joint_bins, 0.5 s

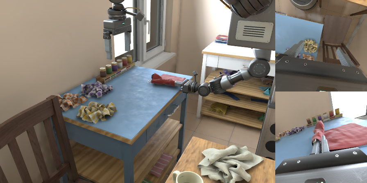R joints -12 -7 -7 74 4 28 -2, 484 -166 787, 100 2 0, 2 -100 -7, 5. L joints -40 134 26 112 -57 22 144, 468 427 1137, 0 0 -100, 0 100 0, 110. Torso joints 845. Base. Camera -41 1144 1385, 46 -78 -43, -86 -51 -1

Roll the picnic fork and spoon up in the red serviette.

127 124 145 130 105 125 186 0 128 128 128 128 128 128 128 255 128 128 128 128
